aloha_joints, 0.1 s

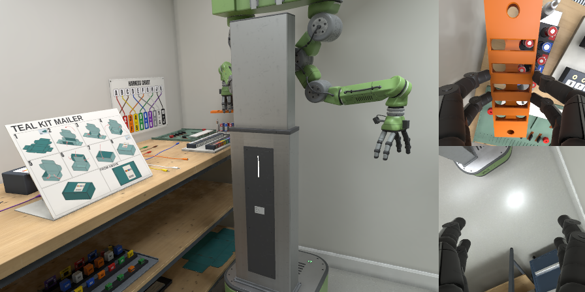R joints 98 -45 67 76 138 122 67, 40 -479 36, 0 0 -100, 89 -46 0, 126, tips 18 -74 147, 18 74 147, -18 74 147, -18 -74 147. L joints 43 -18 75 55 59 -146 38, 378 476 153, 1 0 -100, -93 -38 -1, 53, tips 18 34 146, 18 -35 146, -18 -35 146, -18 34 146. Torso joints 815. Base. Camera -1335 -569 370, 82 54 -22, 54 -84 -5
[0.754, -0.313, 1.317, 0.958, 1.029, -2.555, 0.660, 0.42, 0.018, 0.034, 0.146, 0.018, -0.035, 0.146, -0.018, -0.035, 0.146, -0.018, 0.034, 0.146, 1.714, -0.782, 1.164, 1.333, 2.407, 2.127, 1.177, 1.00, 0.018, -0.074, 0.147, 0.018, 0.074, 0.147, -0.018, 0.074, 0.147, -0.018, -0.074, 0.147, 0.815, 0.000, 0.000, 0.000]

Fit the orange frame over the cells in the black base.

[0.689, -0.316, 1.255, 1.005, 1.000, -2.518, 0.549, 0.30, 0.018, 0.005, 0.136, 0.018, 0.008, 0.129, -0.018, 0.008, 0.129, -0.018, -0.007, 0.130, 1.715, -0.785, 1.169, 1.335, 2.404, 2.133, 1.173, 1.00, 0.018, -0.074, 0.147, 0.018, 0.074, 0.147, -0.018, 0.074, 0.147, -0.018, -0.074, 0.147, 0.814, 0.000, 0.000, 0.000]
